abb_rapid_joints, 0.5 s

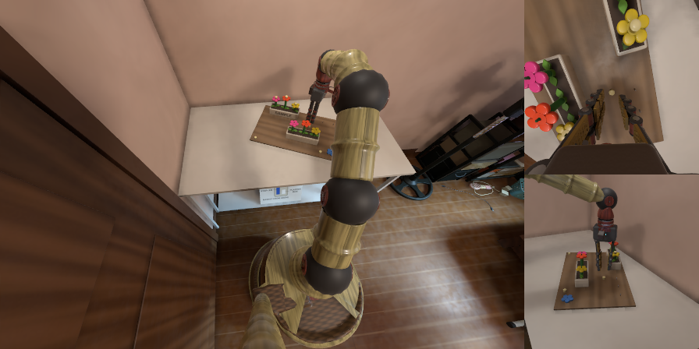R joints 18 35 15 63 0 67 -66, 723 -221 79, -1 0 -100, 75 -66 -1, 27. Torso joints 14. Camera 46 176 730, 50 -9 -86, -18 -98 0
MoveAbsJ [17.7,35.0,14.6,63.0,0.0,67.4,-66.2], vmax, fine, tool0;
g_MoveTo 27.2;
Set_torso [14.2];

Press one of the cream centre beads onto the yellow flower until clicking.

MoveAbsJ [17.7,35.2,15.7,63.9,-0.1,64.9,-66.2], vmax, fine, tool0;
